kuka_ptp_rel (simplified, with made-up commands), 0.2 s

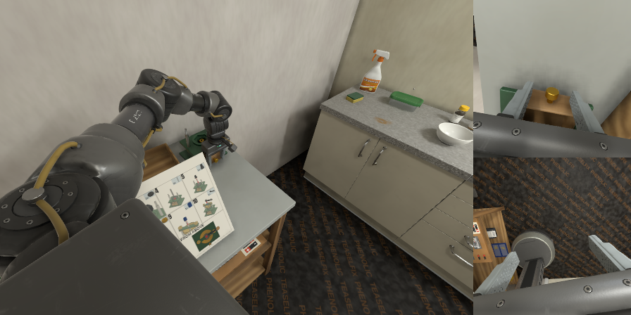R joints 129 42 -127 102 -76 26 143, 516 -367 1165, 0 0 -100, 0 -100 0, 110. L joints 84 49 -121 60 -57 7 9, 548 570 862, 2 12 -99, -99 14 0, 58. Torso joints 821. Base. Head 42 44. Camera 111 55 1521, 53 48 -70, 67 -74 0

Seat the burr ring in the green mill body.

R: PTP_REL {A1 -0.02, A2 -0.07, A3 0.01, A4 -0.04, A5 0.00, A6 0.02, A7 0.03}
L: PTP_REL {A1 -0.50, A2 -0.49, A3 -0.54, A4 -3.64, A5 0.48, A6 2.07, A7 -2.33}
